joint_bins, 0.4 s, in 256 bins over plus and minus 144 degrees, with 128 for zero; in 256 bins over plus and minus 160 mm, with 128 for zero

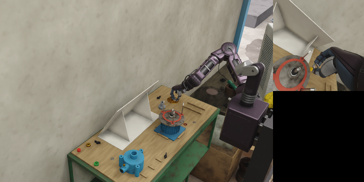R joints 129 32 -129 127 66 -65 107, 473 -92 234, 3 -1 -100, 99 -14 3, 13, tips 12 26 105, 20 51 105, 6 52 105, -9 36 47, -18 35 42. Torso joints 740. Base. Camera -204 1255 1238, 49 -68 -54, -79 -61 5

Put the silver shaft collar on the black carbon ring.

125 126 129 129 124 130 128 1 128 128 128 128 128 128 128 128 128 128 128 128 128 128 128 128 128 128 128
